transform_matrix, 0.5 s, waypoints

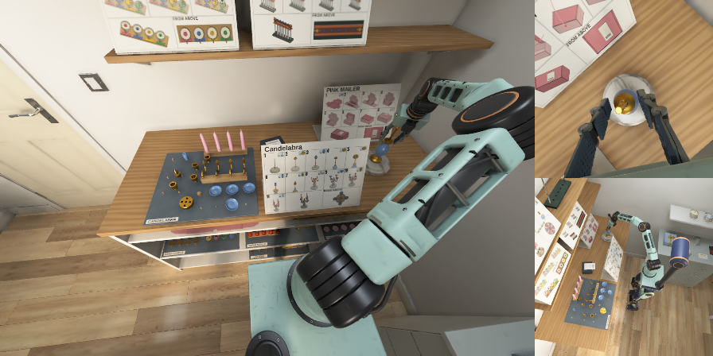R 559 -500 176, 30 -17 -94, -47 -88 1, 50. Base. Head -7 53. Camera -6 126 713, 60 -7 -80, -11 -99 0
matrix: 0.828 -0.473 0.301 0.559 -0.442 -0.881 -0.170 -0.500 0.346 0.008 -0.938 0.176; gripper: 0.050
base: 0.000 0.000 0.000
head: -0.115 0.922

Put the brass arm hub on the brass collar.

matrix: 0.844 -0.440 0.307 0.541 -0.410 -0.898 -0.159 -0.456 0.346 0.008 -0.938 0.204; gripper: 0.078
